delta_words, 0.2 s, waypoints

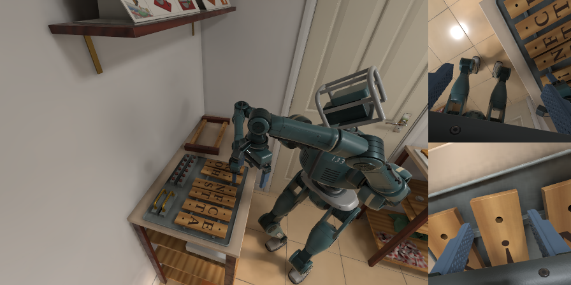R 116 801 746, -1 100 0, -37 0 -93, 68. L 126 495 475, 0 100 0, -49 0 87, 110. Base. Camera 854, -1 60 80, 100 1 0

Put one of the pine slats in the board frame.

R down 13 tipaway 0 L right 0 B500500500
